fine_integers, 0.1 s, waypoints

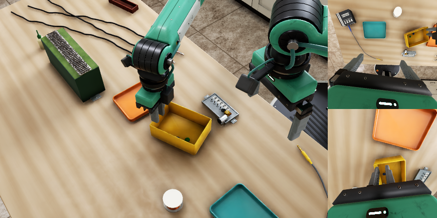R 790 -38 74, 3 2 -100, -86 -51 -4, 18. L 667 234 308, 0 0 -100, 0 -100 0, 110. Camera 1021 541 886, -25 -57 -79, -88 47 -7
78984,-3759,7382,-26976,15402,-239,1805,66732,23403,30762,31404,35,-39,11000

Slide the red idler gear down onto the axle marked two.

78665,-3542,6808,-26985,15391,-233,1805,66733,23408,30754,31415,33,-24,11000
